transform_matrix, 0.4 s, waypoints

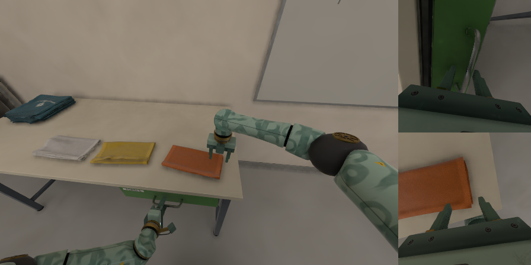R 542 -31 923, 0 1 -100, -13 -99 -1, 63. L 395 215 710, 89 0 -45, -45 0 -89, 40. Base. Head 7 40. Camera 144 10 1401, 76 9 -64, 12 -99 0
right matrix: 0.992 -0.129 -0.003 0.542 -0.129 -0.992 0.011 -0.031 -0.005 -0.010 -1.000 0.923; gripper: 0.063
left matrix: 0.001 -0.454 0.891 0.395 -1.000 0.003 0.002 0.215 -0.004 -0.891 -0.454 0.710; gripper: 0.040
base: 0.000 0.000 0.000
head: 0.122 0.699

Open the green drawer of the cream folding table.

right matrix: 0.992 -0.129 -0.004 0.542 -0.129 -0.992 0.011 -0.031 -0.005 -0.010 -1.000 0.923
left matrix: 0.001 -0.454 0.891 0.393 -1.000 0.003 0.002 0.215 -0.004 -0.891 -0.454 0.707; gripper: 0.022
head: 0.125 0.699
